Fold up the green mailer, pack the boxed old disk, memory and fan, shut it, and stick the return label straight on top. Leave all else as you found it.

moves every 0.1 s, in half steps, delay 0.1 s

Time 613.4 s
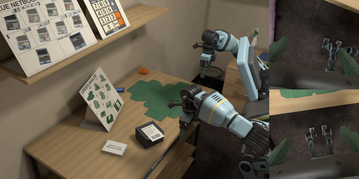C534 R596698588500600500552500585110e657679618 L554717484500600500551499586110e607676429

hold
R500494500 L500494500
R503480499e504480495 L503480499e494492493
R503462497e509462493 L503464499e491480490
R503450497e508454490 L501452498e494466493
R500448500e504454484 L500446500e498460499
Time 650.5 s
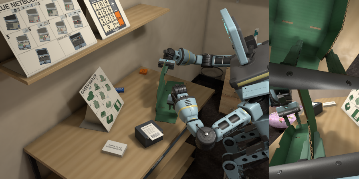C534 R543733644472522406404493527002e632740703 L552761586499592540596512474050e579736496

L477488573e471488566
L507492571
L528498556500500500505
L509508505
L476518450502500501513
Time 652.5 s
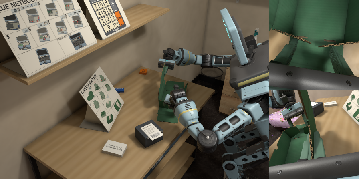C534 R543733644474522406404494526002e632740702 L551761594493580560593526475076e582741494

L505500562497500480534
L497500548495500479500
L493500536496502483500
L495502519497500490500
hold
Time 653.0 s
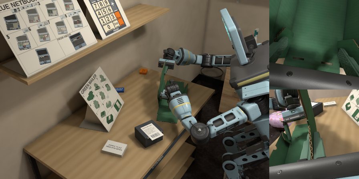C534 R543733645473522406404494526002e632740703 L551761606506582557596511475110e577741507

hold
L498500495500502500490
L491498478500502496490
L486494456497500490490
L484492441496498488467
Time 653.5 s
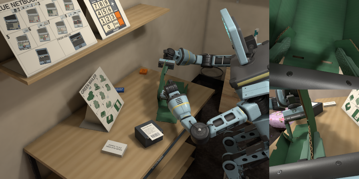C534 R543733644473522406404494526002e632740703 L550761601509582557596507474091e577740505

L487488433498500489477e507484458
L495484421499500491500e516482442
R499500502499500502500 L507480408498500495509
R502494511492500504500 L514480401
R505490521485500505500 L516482401500500500503
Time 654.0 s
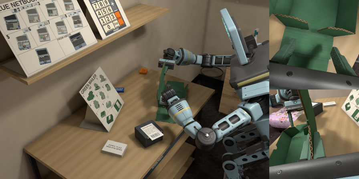C534 R543732645473519406404494526002e632740703 L550756579514582555597500475077e583736488

R507488526481500506500 L505486401
R506488524481500506500 L495498406
R503494514 L491524422
L489544445
L492534471
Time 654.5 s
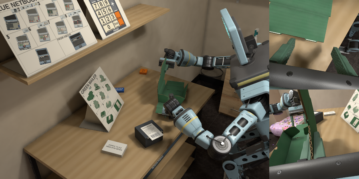C534 R544730650472508404404494527002e634744703 L549759556514582556597501475080e593734473

hold
hold
hold
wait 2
R501498498
hold
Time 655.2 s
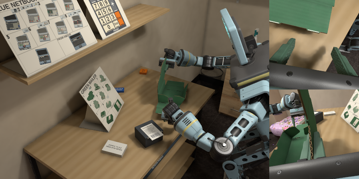C534 R544730650472508404404494527002e634744703 L549761555514582556597501475080e594734472

hold
hold
L507500526
R501502498 L514498552e480506525
R497506490506500500500 L519486569e472504534
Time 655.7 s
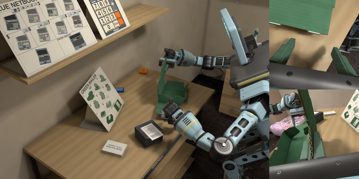C534 R544730649472508404404494527002e634744703 L550761559514582556597500475080e592735475

R494510481513500499500 L520476567499500502510e471502536
R493508472514500497500 L525480552501492513500
R493512472512500496500 L529488532502484524519
R497506480507500498500 L531492520501482530500
R497504490 L530492522501482532503
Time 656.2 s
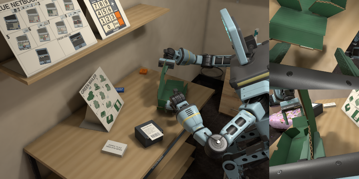C534 R543732645474521406403494525002e632740702 L556756572499583556598513483100e591734476

L524492533499482532500
L518492539495484530504
L515492544493482529500
L515490546492480527503
L512490547490476522500
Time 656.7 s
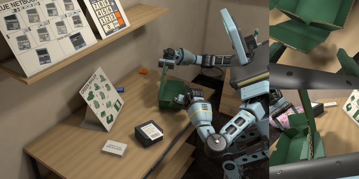C534 R543733644474521406404494526002e632740702 L561754581465580549592540499110e585737484

L510490548487472517494
L502492546487470512500
L494492538487472512475
L481490529489480519500
L472490524491490524489
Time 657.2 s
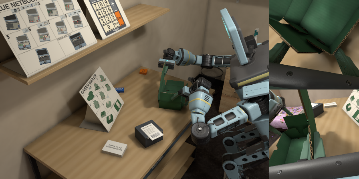C534 R543733644474520406404494526002e632740702 L562751593444577529583554516083e575737509

L478494519492508516500
L488500515492526504500
L494502511493534495500
L496504511493534491500
L498508512490534486500
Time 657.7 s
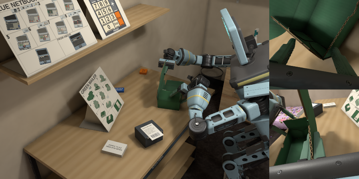C534 R543733644473520406404493527002e632741702 L558751597443575533580560499079e574735508

L500510513490532481497
L500510511488530481500e496482500
L500510511484530481500
L500510511483530483500
L500510511483530483500
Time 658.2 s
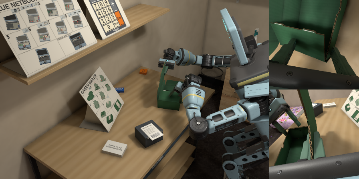C534 R543733644473520406404493527002e632741702 L558753600467587536584545469077e573731508

L500510511481528482500
L500512511478524483500
L500514506475518482497
L500514504470512482510
L501516498470512489509
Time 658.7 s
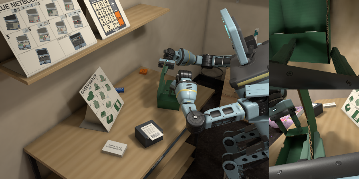C534 R543733644473520406404493527002e632741702 L559755602489597523580522445074e570727519

L501518492474514496526e493474529
L501516481479520505500e494464504
L498514476482526513520e496462488
L491512478485528516500
L486510482485528516500
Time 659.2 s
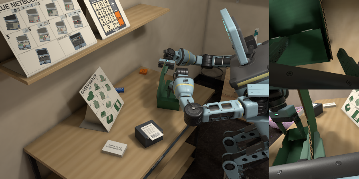C534 R543733644473520406404494527002e632741702 L558759599488599505568512427108e569719520

L480510484484528515500
L475508486483528517496
L472506489483528517500
L471504491484528515491
L469504492484528515500
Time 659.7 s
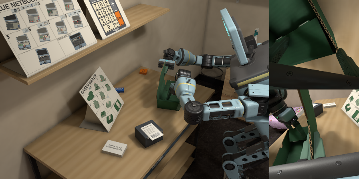C534 R543733644473520406404494527002e632741702 L553760595472596496543509410099e569716521

L467502496485528518487
L465500502485528518500
L466500504484528515488
L466500506484528515500
L465498508485530518485
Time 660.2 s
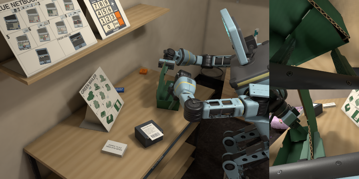C534 R543733644472520406404494527002e632741702 L544760595457590492516499401074e569713523

L468498511485530518500
L472500513485528518485
L479502516485528518500
L484504513485528518489e500486506
L489510511485530518500
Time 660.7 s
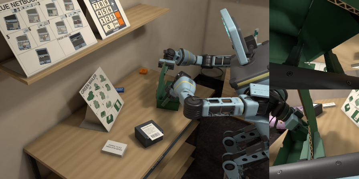C534 R543733644472520406404494527002e632741702 L537760599441580495489486402038e568710525

L495512507485528516500
L499512504490516509500
L499508502497506503497
L500506500500500500509
R502502501503498499533 L500506500501498498490
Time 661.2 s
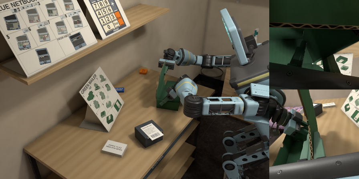C534 R543733644472520406404493527002e632741702 L536762600433574499474476406034e568710524

L500504500500498500490
L500504500500498500490
L501506498498498499490
R498500499 L501506498496498499490
L500508500496498499490
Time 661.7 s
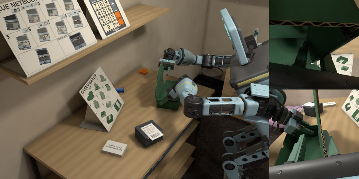C534 R543733644473521406404494526035e632740702 L536761600433574500475477406021e568710524

L502508501496500499490
L502508501496500499492
L502508501499498497492
L501508503510498495492
L501506503520498493500
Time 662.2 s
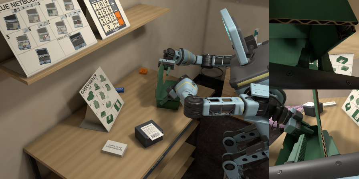C534 R543733644473522406404494526035e632740702 L536761600433575502474480405015e569711522

L500506500524498492493
L500504500524500492494
L500504500515500495495
L502504501503498499500
L502504501
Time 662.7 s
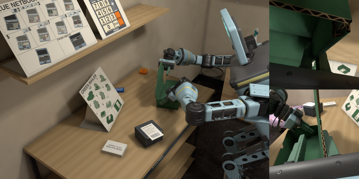C534 R543733644473522406404494526035e632740702 L536761601438576518474501404008e569714514

hold
L501504498496498500510
L501508498484498503505
L500514496474498507500
L501516498481500506500
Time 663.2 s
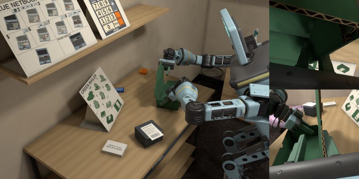C534 R543733644473522406404494526035e632740702 L536762600436576511474493404016e569712518

L501522498
L501528498496498499495
L501536498
L501542498
L501546498494496498510
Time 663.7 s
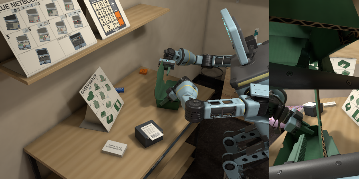C534 R543733644473522406404493526035e632740702 L536762600435575509473488404018e569713519

L499546497494496500504
L498546499
L497540501
hold
hold
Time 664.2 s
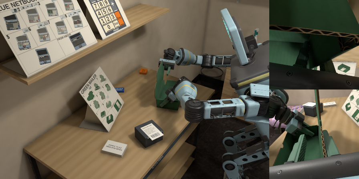C534 R543733644473522406404493526035e632740702 L536765600439579507472487405022e569713520

hold
R507500543500500500506 L495522502509496510500
R520498584500500500513e527488531 L494510504518496509500
R528498602503500499500e535484539 L494498504520496510500
R533500589507500498500e532484535 L496488505518496509500
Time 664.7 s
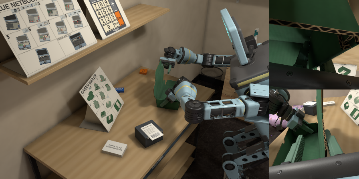C534 R546733656473522406404493527048e636739708 L537764600441580512473494404022e569714517

R539508555516502497500e539484538 L497490501512496507500
R547516522528502493500e544482538 L497496501507498505478
R549520495533502491500e540480534 L500498500503500503500
R544520486534504494500e536480530 L500500500
R543520482534504494500
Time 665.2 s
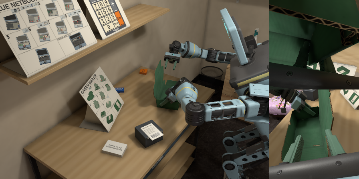C534 R558736665472543414404492527048e647734717 L536763601438577516474500403022e569714515

R545520483535502492500
R545520483533502491500
R545520483533502491500
R544520485535502492500
R544518485535502492500
